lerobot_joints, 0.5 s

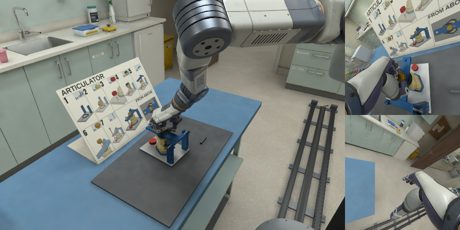R joints 106 15 -74 86 -111 99 -114, 582 1 538, 0 0 -100, 100 0 0, 96, tips 15 -12 123, 21 106 124, 4 106 125, -13 107 122, -28 104 102. L joints -15 95 -34 114 25 -56 124, 349 555 100, 0 0 -100, -47 -88 0, 11, tips 18 -28 106, 18 -65 107, 6 -43 68, -10 -40 61, -21 -40 55. Torso joints 875. Base. Camera -317 792 630, 78 -32 -54, -38 -92 0
{"right_j1.pos": 106.2, "right_j2.pos": 15.4, "right_j3.pos": -73.7, "right_j4.pos": 86.3, "right_j5.pos": -110.9, "right_j6.pos": 98.6, "right_j7.pos": -113.5, "right_grip.pos": 100, "right_thumb_x.pos": 14.9, "right_thumb_y.pos": -12.0, "right_thumb_z.pos": 123.1, "right_index_x.pos": 21.1, "right_index_y.pos": 105.6, "right_index_z.pos": 124.2, "right_middle_x.pos": 3.9, "right_middle_y.pos": 106.3, "right_middle_z.pos": 125.3, "right_ring_x.pos": -12.5, "right_ring_y.pos": 106.7, "right_ring_z.pos": 121.6, "right_little_x.pos": -28.1, "right_little_y.pos": 104.4, "right_little_z.pos": 102.2, "left_j1.pos": -15.3, "left_j2.pos": 95.3, "left_j3.pos": -33.7, "left_j4.pos": 113.7, "left_j5.pos": 24.6, "left_j6.pos": -56.1, "left_j7.pos": 124.0, "left_grip.pos": 11, "left_thumb_x.pos": 17.7, "left_thumb_y.pos": -28.4, "left_thumb_z.pos": 105.9, "left_index_x.pos": 17.7, "left_index_y.pos": -64.8, "left_index_z.pos": 107.3, "left_middle_x.pos": 6.4, "left_middle_y.pos": -43.5, "left_middle_z.pos": 68.1, "left_ring_x.pos": -9.9, "left_ring_y.pos": -40.2, "left_ring_z.pos": 61.0, "left_little_x.pos": -21.2, "left_little_y.pos": -40.1, "left_little_z.pos": 54.5, "t1.pos": 874.8, "forward.pos": 0.0, "left.pos": 0.0, "turn_left.pos": 0.0}

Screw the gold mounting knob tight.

{"right_j1.pos": 106.2, "right_j2.pos": 15.5, "right_j3.pos": -73.7, "right_j4.pos": 86.5, "right_j5.pos": -110.9, "right_j6.pos": 98.6, "right_j7.pos": -113.5, "right_grip.pos": 100, "right_thumb_x.pos": 14.9, "right_thumb_y.pos": -12.0, "right_thumb_z.pos": 123.1, "right_index_x.pos": 21.1, "right_index_y.pos": 105.6, "right_index_z.pos": 124.3, "right_middle_x.pos": 3.9, "right_middle_y.pos": 106.3, "right_middle_z.pos": 125.3, "right_ring_x.pos": -12.6, "right_ring_y.pos": 106.7, "right_ring_z.pos": 121.6, "right_little_x.pos": -28.1, "right_little_y.pos": 104.4, "right_little_z.pos": 102.2, "left_j1.pos": -4.4, "left_j2.pos": 102.8, "left_j3.pos": -54.8, "left_j4.pos": 106.3, "left_j5.pos": -20.1, "left_j6.pos": -14.8, "left_j7.pos": 128.2, "left_grip.pos": 0, "left_thumb_x.pos": 18.3, "left_thumb_y.pos": -39.4, "left_thumb_z.pos": 101.6, "left_index_x.pos": 19.6, "left_index_y.pos": -54.0, "left_index_z.pos": 102.5, "left_middle_x.pos": 6.4, "left_middle_y.pos": -43.5, "left_middle_z.pos": 63.7, "left_ring_x.pos": -9.9, "left_ring_y.pos": -41.2, "left_ring_z.pos": 56.6, "left_little_x.pos": -21.2, "left_little_y.pos": -40.7, "left_little_z.pos": 52.1, "t1.pos": 875.2, "forward.pos": 0.0, "left.pos": 0.0, "turn_left.pos": 0.0}
